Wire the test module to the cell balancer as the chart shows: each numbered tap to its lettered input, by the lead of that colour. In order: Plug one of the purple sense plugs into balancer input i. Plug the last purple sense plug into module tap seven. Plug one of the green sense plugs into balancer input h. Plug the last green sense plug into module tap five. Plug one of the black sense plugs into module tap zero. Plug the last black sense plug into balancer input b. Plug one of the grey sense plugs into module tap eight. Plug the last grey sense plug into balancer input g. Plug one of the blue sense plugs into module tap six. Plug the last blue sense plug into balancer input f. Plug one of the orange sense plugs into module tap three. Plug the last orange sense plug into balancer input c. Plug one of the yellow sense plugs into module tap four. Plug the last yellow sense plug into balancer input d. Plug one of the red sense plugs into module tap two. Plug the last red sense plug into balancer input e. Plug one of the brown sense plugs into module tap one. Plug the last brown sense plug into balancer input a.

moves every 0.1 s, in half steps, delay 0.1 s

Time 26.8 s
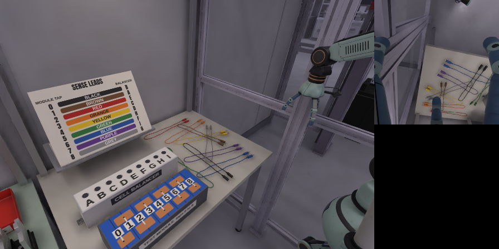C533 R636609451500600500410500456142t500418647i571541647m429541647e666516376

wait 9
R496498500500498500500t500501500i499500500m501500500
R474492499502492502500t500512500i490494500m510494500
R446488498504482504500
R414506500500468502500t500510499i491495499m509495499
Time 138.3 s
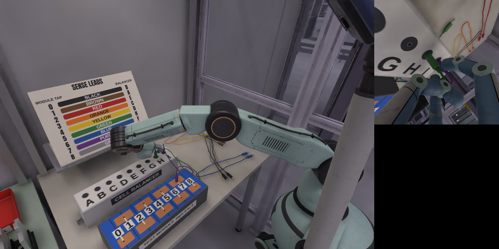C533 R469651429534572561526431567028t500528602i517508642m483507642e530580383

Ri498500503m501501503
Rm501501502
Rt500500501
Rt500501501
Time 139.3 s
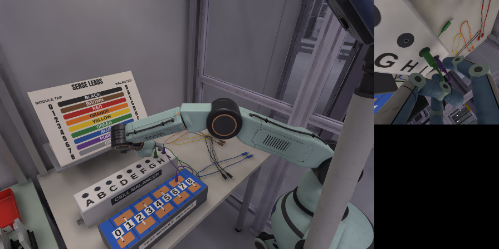C533 R469649430533573560527432568029t500529602i517509646m483510647e531578383

R522484537451510516500
R524494543445512522500
R522500541445514526500
R522502537447514528500
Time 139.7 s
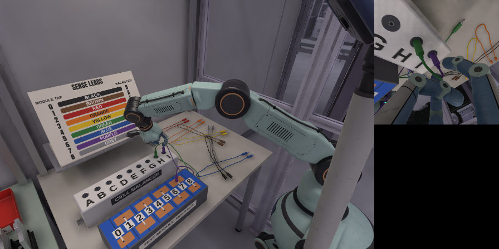C533 R474646436525592529540463584029t500529603i517509646m483509647e538567394

R520506535449516530500
R520508535451518532500
R520508535456520536500
R522512535460524538500
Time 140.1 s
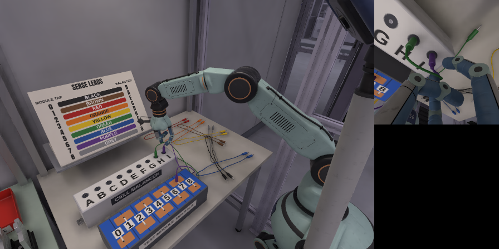C533 R477648442503600492555505584027t500529602i517509646m484504645e548560407

R522514535462528538500
R522516535466530536500m500508502
R522518535468534535500
R521520533472540535500
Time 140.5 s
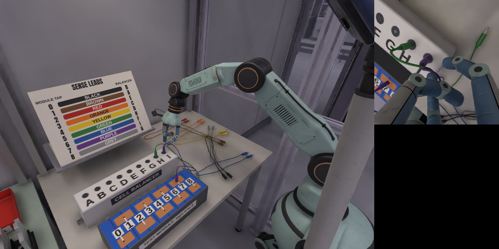C533 R481650448473591469564541564028t500529603i517509646m483504646e558555417

R519520529477544533500
R519524527481548531500
R517526525487550527500
R517530527491554520500
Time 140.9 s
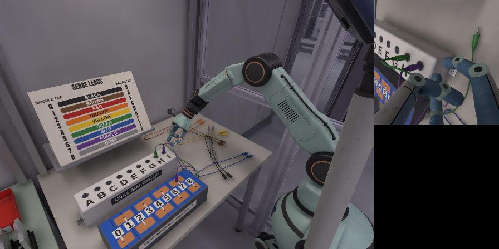C533 R484654454441575470568566533028t500529603i517509646m484509647e566552423

R515536527495558514500
R511546526500560506500
R509556522502560500500
R505562514502546494500
